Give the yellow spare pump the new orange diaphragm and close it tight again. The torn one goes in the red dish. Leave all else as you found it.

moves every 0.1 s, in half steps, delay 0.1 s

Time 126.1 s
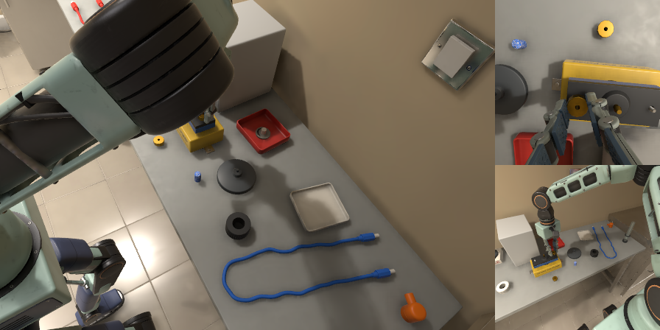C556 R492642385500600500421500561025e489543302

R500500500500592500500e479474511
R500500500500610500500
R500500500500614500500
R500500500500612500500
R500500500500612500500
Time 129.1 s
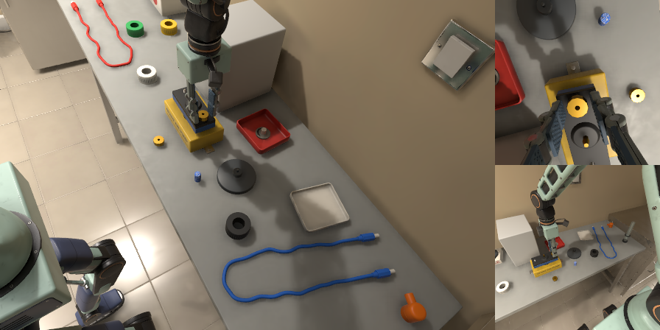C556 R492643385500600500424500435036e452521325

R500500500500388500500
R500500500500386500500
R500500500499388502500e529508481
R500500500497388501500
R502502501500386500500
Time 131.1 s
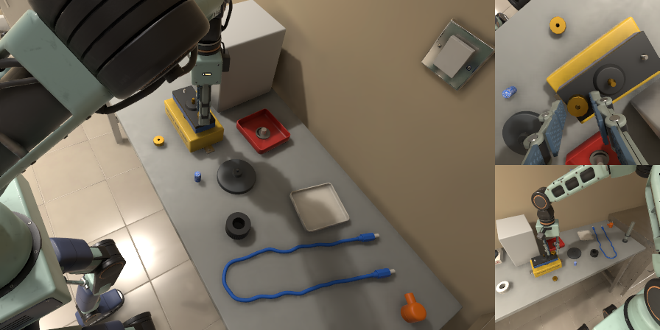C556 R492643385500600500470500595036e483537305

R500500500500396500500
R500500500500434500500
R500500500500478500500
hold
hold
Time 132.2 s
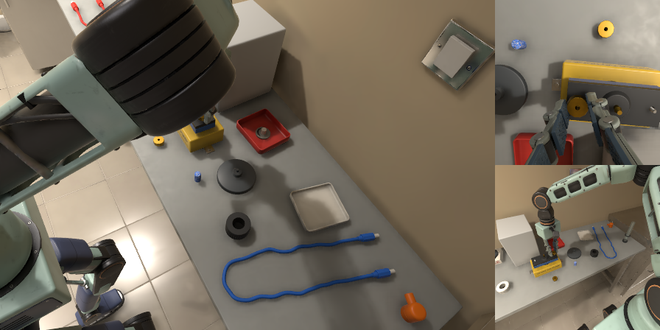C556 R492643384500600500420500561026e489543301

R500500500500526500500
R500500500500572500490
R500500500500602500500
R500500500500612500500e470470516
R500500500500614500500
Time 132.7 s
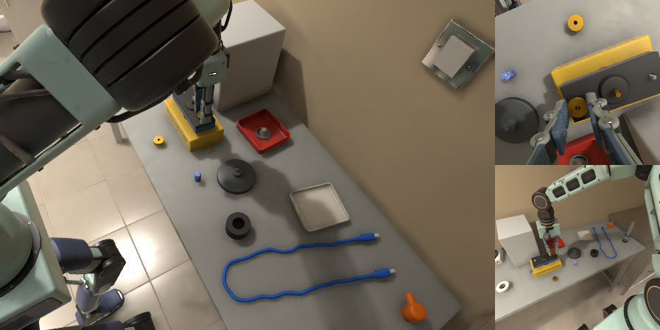C556 R491643385500600500466500594025e485539304

R500500500500612500500
R501500498500612500500
R501500498500614500500e468476518
R501500498500612500500
R501500498498614499500
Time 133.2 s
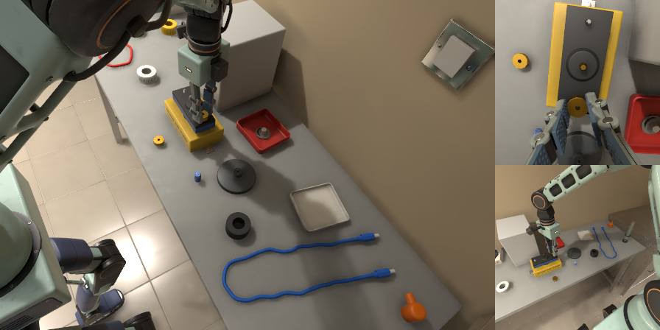C556 R491643385500600501566500575025e476531309

R501500498498614499500
R501500498500612500500
R500500496500612500500e472484517
R500500496500612500500
R500500496500614500500
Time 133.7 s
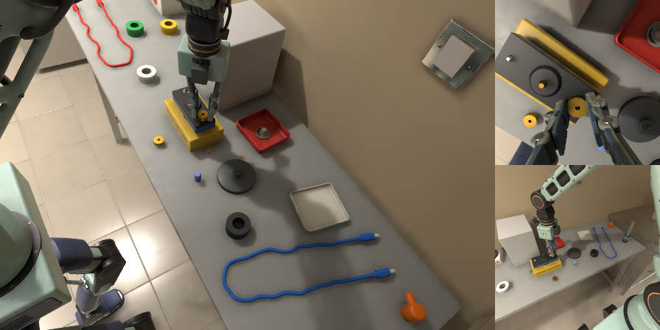C556 R492643385500600501597500477025e468526314

R500498496500614500500
R499498497500612500500
R499498497500612500500e479494516
R499498497500612500500
R499498497500614500500
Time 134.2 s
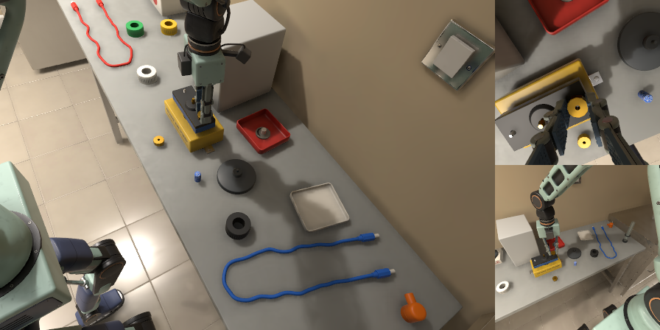C556 R492643385500600500515500401025e459523321

R499498497500612500500
R499498497500614500500
R499498497500612500500
R499498497500612500500
R499498497501614498500
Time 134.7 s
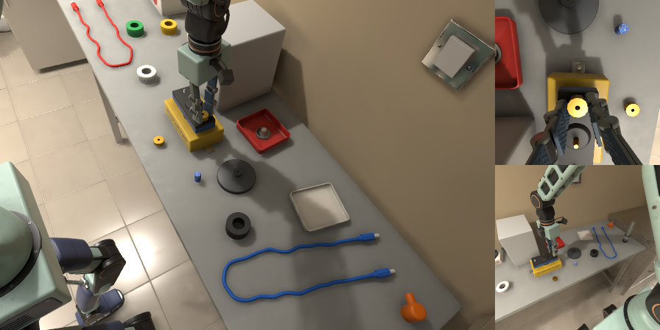C556 R492643385500600500420500439025e452522326

R499498497501614498500
R499498497501564498511
R501498498500474500500e510500491
R501500498500414500500
R500502500500396500500
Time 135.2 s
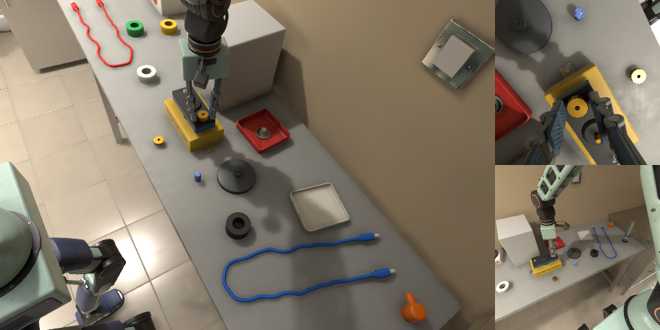C556 R492643384500600500407500464036e450521327

R497500501498392499500
R499500502498392499500
R500500500500392500500
R500500500500394500500e528504478
R500500500499392502500
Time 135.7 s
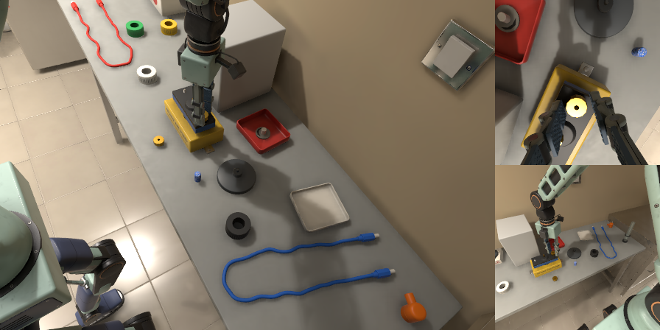C556 R491643385500600500481500402036e455522323

R500502500499394502500
R499502502500394500500
R500500500500394500500
R500500500500392500500
R500500500500396500500
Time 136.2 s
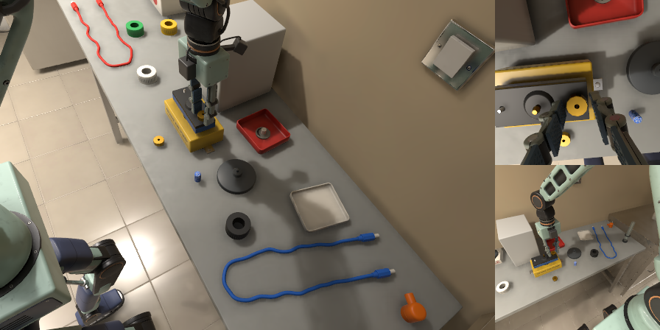C556 R492643385500600500573500432036e462524318

R500500500499394502500
R500500500497394501500e533516481
R500500500500416500464
R500500500500462500500
hold
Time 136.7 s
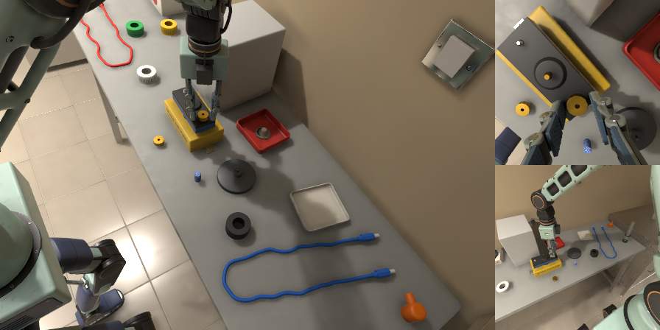C556 R492643384500600500599500514029e470527313

hold
R499500502
hold
R499500502502526501500
R499500502502570501500
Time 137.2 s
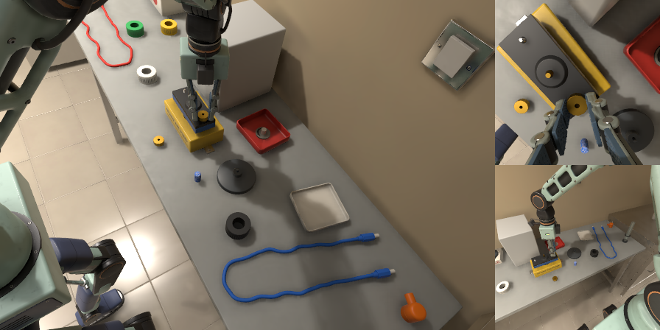C556 R492643384500600500599500511025e470527313

R499500502500602500500
R499500502500610500500
R502500501501610498500
R502500501501612498500e477492515
R502500501501610498500
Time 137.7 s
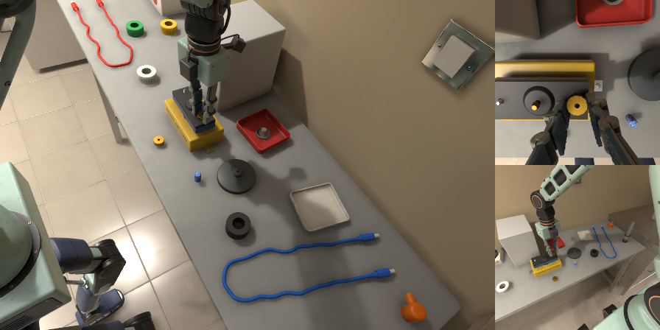C556 R491643385500600500566500425025e463524318

R503500499501610498500
R503500499501612498500
R503500497501612498500
R503500497501612498500
R503500497501614498500
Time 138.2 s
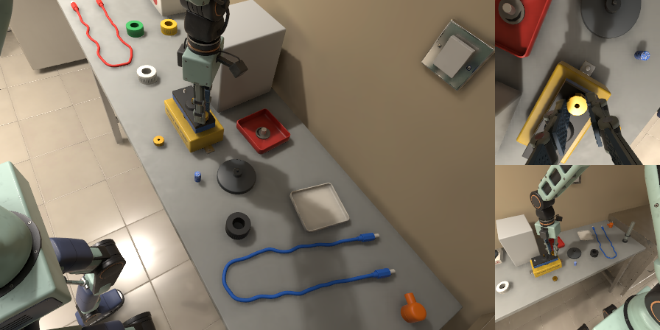C556 R491643385499600500468500405025e457522322

R504500495501612498500
R502500494501612498500
R502500494499612497500e480498512
R502500494498612499500
R500500494498586499500
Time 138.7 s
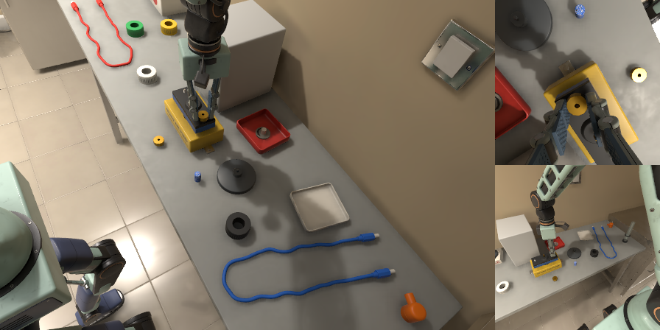C556 R491643385500600501402500481025e451522327

R500500494498546499500
hold
hold
R501500498500502500509
hold
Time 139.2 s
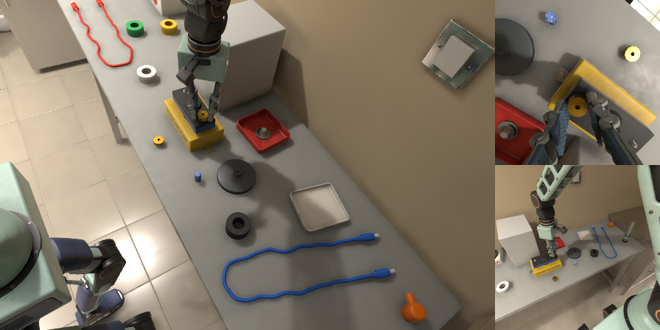C556 R491643385500600500400500509027e448522328

hold
hold
R500498500
R500486500
R500472500500496500500
R498464499500476500500
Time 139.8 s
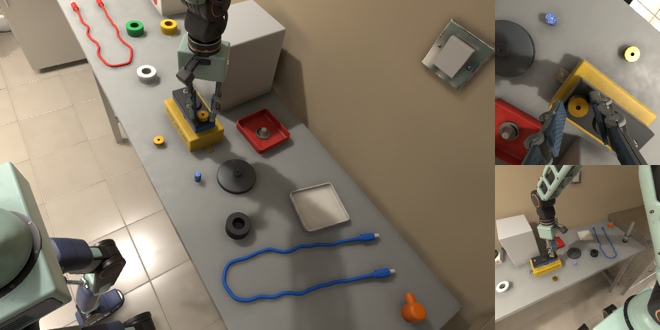C556 R492642385500600500401500510036e448521328

R496464499500452500500
R481466495498424499500
R461470491498402499506
R439482487499390502500
R427494485499384502500
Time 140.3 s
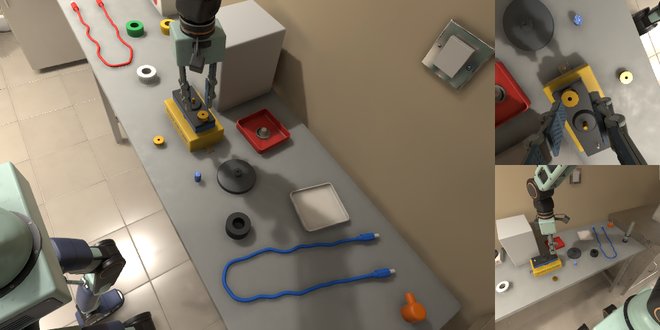C556 R487633383500600500410500457036e445517321

R423502483500384500500
R425506484500384500500
R439520487497384501500
R456536492497384501500
R474556494499384502500
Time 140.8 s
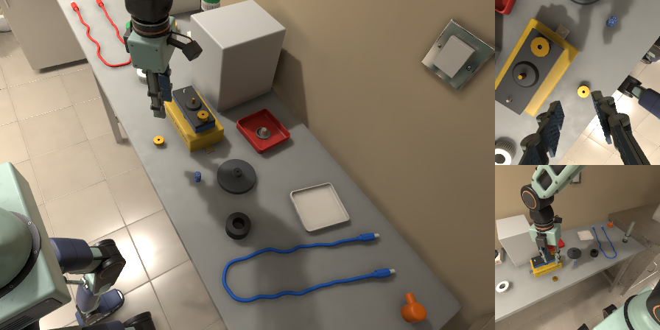C556 R467635379501600500509500400042e440513314

R487568495499386502500e549520519
R494572498499392502500
R499566502500406500500
R497548501500432500500
R500530500500456500500
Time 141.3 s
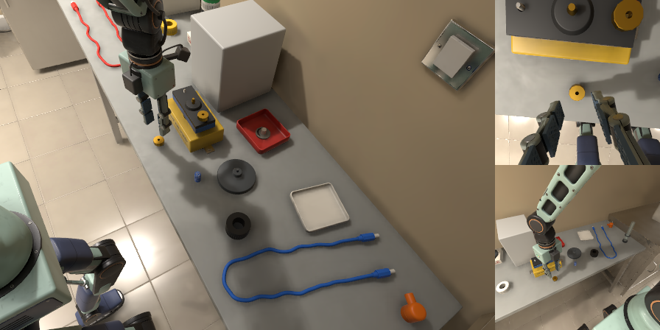C556 R464651378500600500584500446042e450518319

R500514500500478500500
R500504500
hold
hold
R500518500
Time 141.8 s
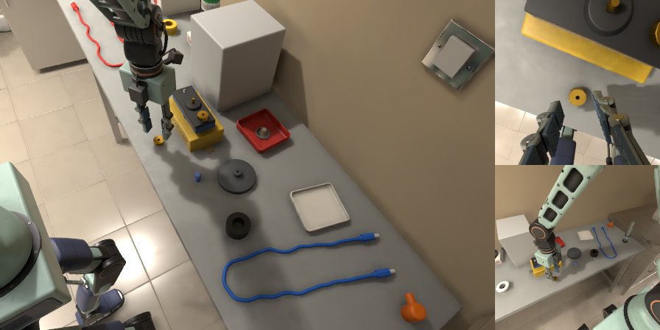C556 R464655378500600500593500465042e454520321

R500536500
R500542500500500500500
R500534500
R498520499
R500508500
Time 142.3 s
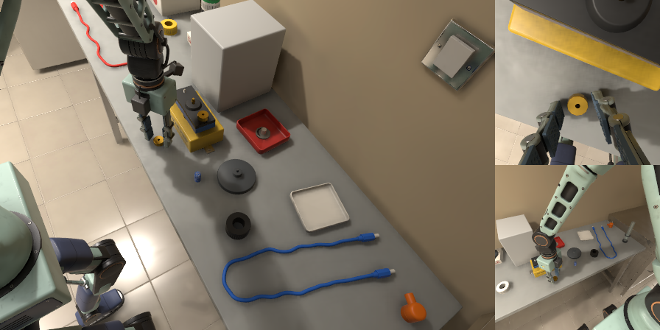C556 R464664378500600500593500464042e457524326

hold
R501500498500500500474
hold
hold
hold
